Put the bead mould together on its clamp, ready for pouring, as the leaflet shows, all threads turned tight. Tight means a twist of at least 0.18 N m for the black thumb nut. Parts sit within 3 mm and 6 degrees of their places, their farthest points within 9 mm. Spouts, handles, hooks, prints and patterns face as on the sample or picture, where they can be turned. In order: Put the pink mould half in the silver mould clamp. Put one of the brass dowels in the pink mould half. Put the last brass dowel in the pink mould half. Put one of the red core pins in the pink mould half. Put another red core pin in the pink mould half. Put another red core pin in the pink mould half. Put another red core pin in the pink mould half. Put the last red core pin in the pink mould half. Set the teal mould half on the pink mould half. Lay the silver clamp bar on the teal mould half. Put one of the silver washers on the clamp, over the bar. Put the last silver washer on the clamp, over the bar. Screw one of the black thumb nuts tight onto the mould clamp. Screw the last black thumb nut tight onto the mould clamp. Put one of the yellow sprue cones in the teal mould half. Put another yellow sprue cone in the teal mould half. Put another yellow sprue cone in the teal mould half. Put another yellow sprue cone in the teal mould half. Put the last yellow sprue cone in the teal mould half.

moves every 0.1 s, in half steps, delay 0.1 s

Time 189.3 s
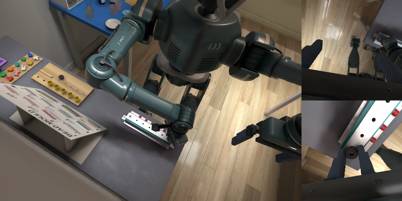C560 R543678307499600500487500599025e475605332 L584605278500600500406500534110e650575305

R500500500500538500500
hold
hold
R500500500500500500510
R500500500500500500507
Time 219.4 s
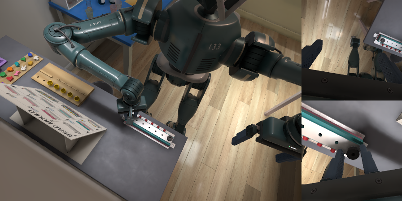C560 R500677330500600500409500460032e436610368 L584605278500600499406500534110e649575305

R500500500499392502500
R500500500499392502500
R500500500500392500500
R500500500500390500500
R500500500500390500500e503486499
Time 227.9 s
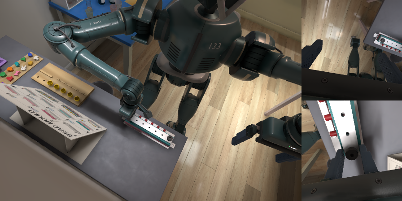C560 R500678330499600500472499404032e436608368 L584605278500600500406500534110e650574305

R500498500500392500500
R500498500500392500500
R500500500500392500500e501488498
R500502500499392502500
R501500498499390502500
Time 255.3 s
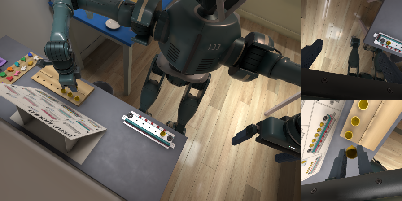C560 R444664351499600501482499598021e430608424 L584604278500600499406500534110e649575305

R599500457498502499500
R599498454
R599502457501502498500
R599500457501504498500
R599500457
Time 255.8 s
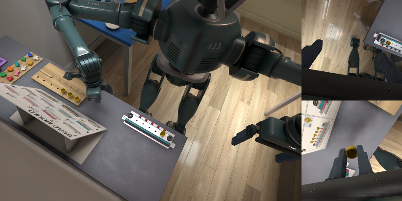C560 R470664340499600500484500599021e427606401 L584605278500600499406500534110e650575305

R600500455
R600500455498502499500e522492388
R599500457e534486388
R599500457500502500500e540492390
R599500457501502498500e553500391
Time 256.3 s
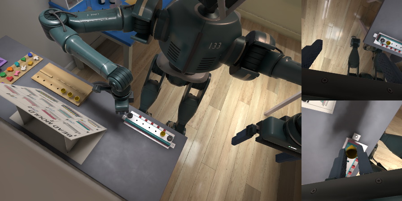C560 R496665329499600500486500599021e435605371 L584605278500600500406500534110e650575305

R601498458
R601500458498502499500
R599498457498504499500
R593504460
R582508465
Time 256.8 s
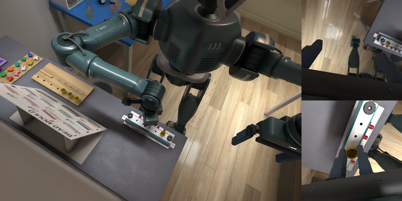C560 R521665318499600500488500599021e452605347 L584605278500600499406500534110e650575305

R553518477
R526524488
R507520497
hold
R500500500500500500500
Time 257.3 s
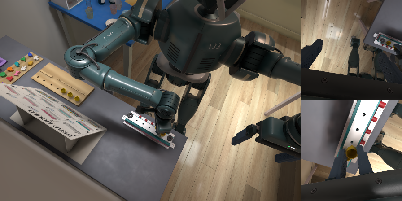C560 R529669315500600500488500599021e459607342 L584605278500600499406500534110e650575305

hold
R500500500
R498508499
R497514501
R497518501
R499516502
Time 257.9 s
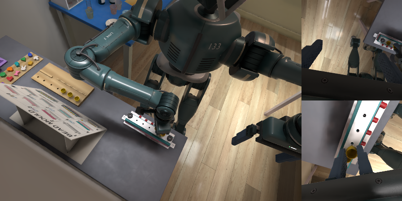C560 R529671315500600500488500599021e459609342 L584605278500600500406500534110e650575305

hold
R498502499499502502500
hold
R500500500500500500500
hold
hold
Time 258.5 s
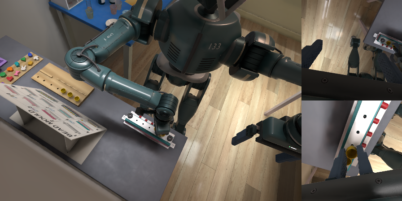C560 R528672315499600500489500599021e459609342 L584605278500600499406500534110e650575305

R500504500
R502508501
R502514501
R500516500
R500518500
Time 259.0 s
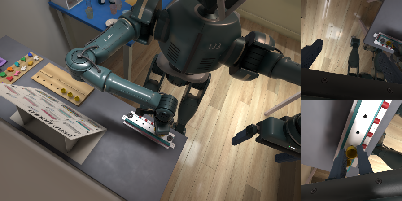C560 R529675315499600500489500599021e459611342 L584605278500600499406500534110e650575305

R500516500
R500510500
hold
R500502500
hold
R500502500500500500511
hold
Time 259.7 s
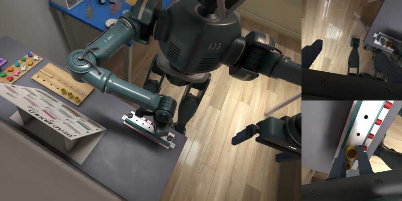C560 R529677315499600500489500599021e459612342 L584605278500600499406500534110e650575305

hold
hold
hold
hold
R496482502
R487466506
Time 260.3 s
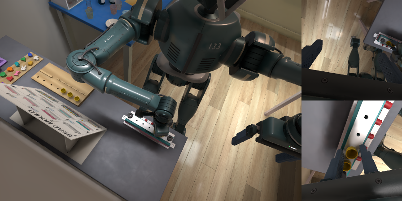C560 R528676315499600500489500599032e459611342 L584605278500600500406500534110e650575305

R458464518e463472528
R426476531500498500503
R403488540
R396496543500498500500
R395500544502496501500
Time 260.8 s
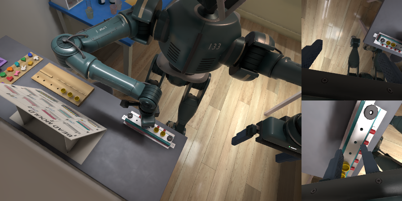C560 R510670323500600499488500599035e443607357 L584605278500600500406500534110e650575305

R393500545
R393500545e445494612
R393500545499498502500e452496619
R394500546e466498619
R394502546502498501500e474502619
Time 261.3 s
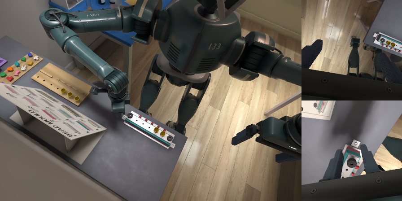C560 R482670334499600499485500599035e429607387 L584604278500600499406500534110e650575305

R394502543502498501500e486502615
R393500545500496500500
R394500546
R394500546
R394500546502498501500
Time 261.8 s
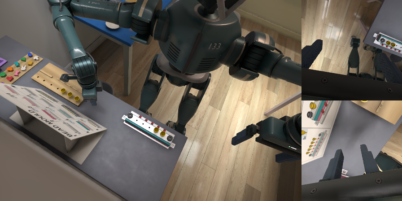C560 R454670346500600500483500599035e428608416 L584605278500600500406500534110e650575305

R394500546502496501500
R395500544
R395500544499498502500
R399502542499498502500
R409506539
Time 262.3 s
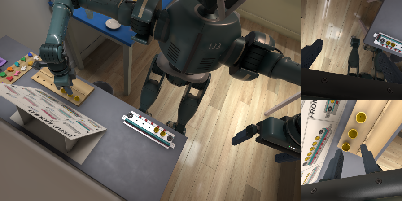C560 R427670357500600500481500598035e432608432 L584605278500600500406500534110e650575305

R441520526502498501500
R471528512
R492522502
hold
hold
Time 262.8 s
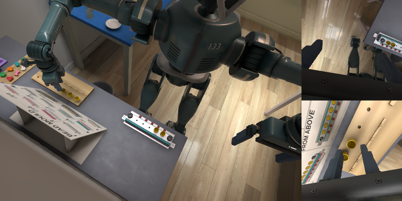C560 R419675361500600501480499598035e433608433 L584605278500600499406500534110e650575305

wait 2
R500510500
R502522501
R502536501
R501542498
R501538498
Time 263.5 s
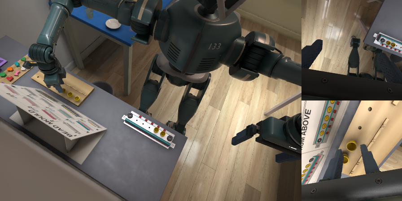C560 R419680361500600501480499598035e432608432 L584605278500600499406500534110e650575305

R500526500
R502514501
R500504500
hold
R500500500499500502484
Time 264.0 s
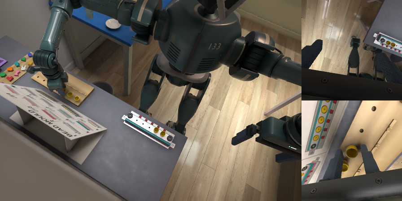C560 R419685361500600501480499598035e432608431 L584605278500600499406500534110e650575305

hold
hold
hold
hold
hold
R500484500
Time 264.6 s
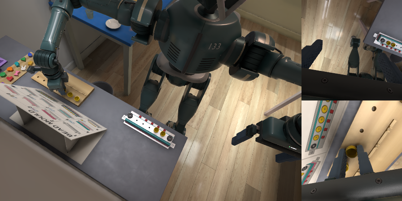C560 R419685361499600500480500598022e432608432 L584605278500600499406500534110e650575305

R500466500
R500440500
R504422498e504504512
R525420490
R549432479501500498500
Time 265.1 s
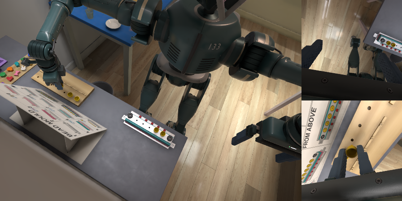C560 R421670360499600500480500598022e433609434 L584605278500600500406500534110e649575305

R575458468
R593486460501502498500
R601500458
R604502457500502500500e484494444
R604502457500502500500e484488433 Le503498499
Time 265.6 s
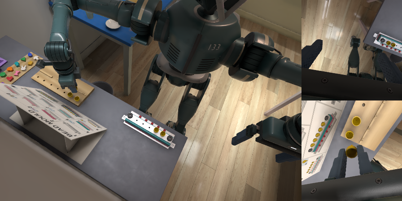C560 R444664350499600500482499598022e430608424 L584604278500600499406500534110e649575305

R602502456498504499500
R603500454
R604500457501502498500
R604500457501502498500
R604500457e509486389
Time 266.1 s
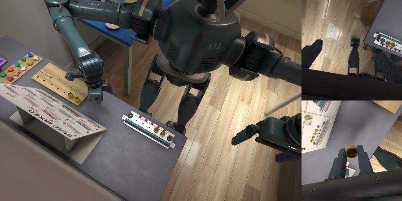C560 R471664339499600500484499599022e427606400 L584605278500600499406500534110e649575305

R604500457498504499500e517488385 Le501496503
R602498456e527494384
R605500456e538496382
R604502457500502500500e549496384
R604500457500504500500e556494391
